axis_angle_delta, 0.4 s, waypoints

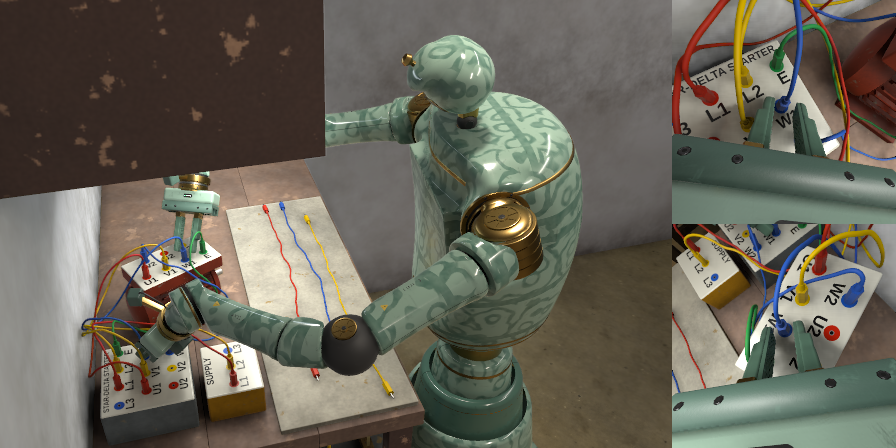R 640 -101 177, 19 63 -76, 95 -31 -1, 22. L 708 124 106, 52 -37 -77, -55 -83 3, 22. Base. Camera 474 1096 1020, -11 -82 -56, -99 13 0

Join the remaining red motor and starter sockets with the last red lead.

right position: -3.4 -8.3 8.8; rotation: -0.98 0.05 0.20 10.4
left position: -4.9 2.5 11.2; rotation: 0.80 0.46 -0.39 11.7
base: 0.0 0.0 0.0
